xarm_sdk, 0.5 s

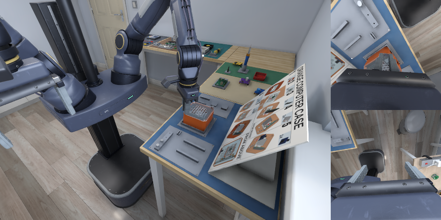R 362 -299 273, 0 0 -100, 0 -100 0, 110. L 460 125 83, 0 0 -100, -80 60 0, 16. Base. Camera 716 -312 484, -50 60 -62, 78 62 -4
right.set_servo_cartesian([362.4, -299.4, 273.3, -180.0, 0.1, 0.0])
right.set_gripper_position(850)
left.set_servo_cartesian([460.1, 125.0, 82.6, -179.8, -0.1, -126.7])
left.set_gripper_position(126)
base.move(0.0, 0.0, 0.0)

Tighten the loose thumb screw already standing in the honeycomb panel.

right.set_servo_cartesian([362.5, -299.3, 273.3, -180.0, 0.0, 0.0])
left.set_servo_cartesian([459.4, 124.2, 82.2, -180.0, 0.0, -59.4])
